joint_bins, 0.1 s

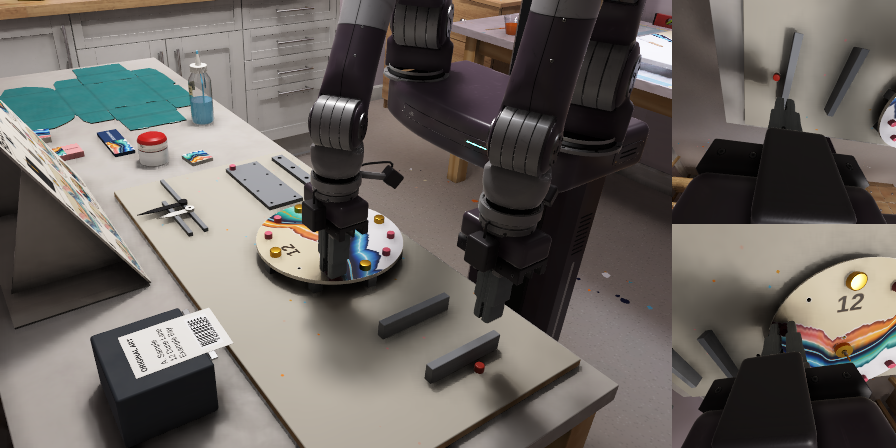R joints -36 43 25 72 0 40 36, 443 89 52, 0 0 -100, -1 -100 0, 11. L joints 23 18 29 110 0 23 -23, 365 318 94, 1 0 -100, 0 -100 0, 3. Torso joints 715. Base. Camera 863 685 562, -50 -70 -51, -83 56 3

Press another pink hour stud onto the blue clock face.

128 127 128 129 129 128 127 74 128 128 128 128 128 128 128 17 128 128 128 128
